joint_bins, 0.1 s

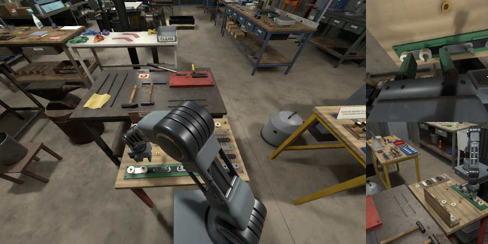R joints -51 32 106 0 42 51, 341 348 92, 0 0 -100, 0 -100 0, 52. Torso joints 518. Base. Camera 17 163 724, 66 -3 -75, -5 -100 0

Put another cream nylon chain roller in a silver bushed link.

138 133 118 128 132 118 150 128 128 128 128
